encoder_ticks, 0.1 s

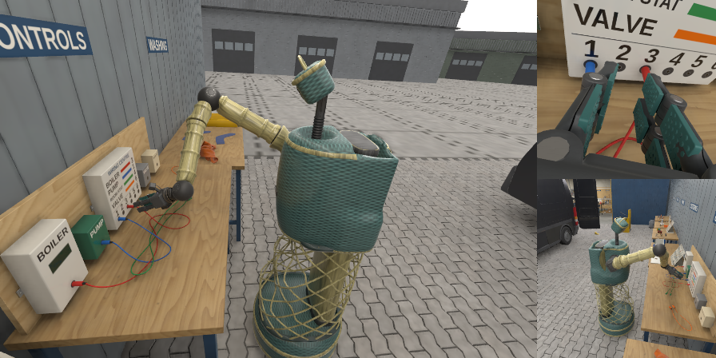R joints 120 10 47 113 44 77 131, 804 29 116, 87 -20 -44, -22 -97 0, 30. Torso joints 602. Base. Camera 321 960 753, -7 -88 -47, -100 5 6
3410,2157,2588,3332,2545,2929,3543,30,602,0,0,2048

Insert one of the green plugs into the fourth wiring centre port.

3412,2160,2613,3319,2657,2969,3536,30,602,0,0,2048
